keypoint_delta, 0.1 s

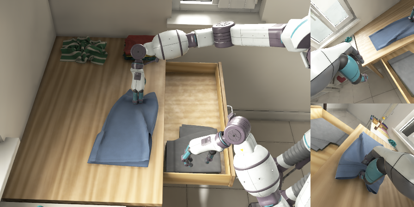R -70 1483 1389, -1 100 -6, -12 -6 -99, 7, tips 23 49 149, 30 76 152, 6 78 152. L 187 1288 868, 0 100 0, 100 0 1, 45, tips 22 -25 153, 30 -91 154, 6 -91 155. Base. Camera 1618, 1 74 67, 100 -1 0

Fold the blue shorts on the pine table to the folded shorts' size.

R500503496498500494500501508t502518493i499486496m500494499 L500500500504501500495501500t500500500m500500500 B500500500
